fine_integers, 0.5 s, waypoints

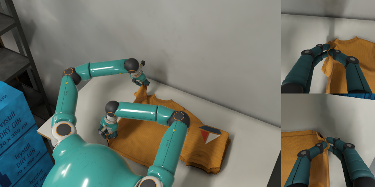R 300 198 69, -4 27 -96, -13 95 28, 0, tips 0 -10 145, 12 3 147, -12 1 146. L 646 233 141, 44 11 -89, 14 -99 -6, 0, tips 0 9 145, 12 -3 146, -12 -4 146. Camera -362 -589 1327, 55 46 -70, 60 -80 -5
30029,19775,6939,2034,-30830,-4331,0,0,-956,14486,1151,331,14665,-1151,100,14622,64583,23300,14125,-29679,-1836,-7046,0,0,895,14456,1152,-299,14605,-1151,-361,14570

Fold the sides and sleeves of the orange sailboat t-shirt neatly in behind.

29942,18838,6461,1989,-30711,-5045,0,0,1935,12752,1152,-1925,13313,-1151,-2132,13310,64676,19527,12662,-29410,530,-6700,0,0,-1873,12767,1151,1994,13305,-1152,1818,13352
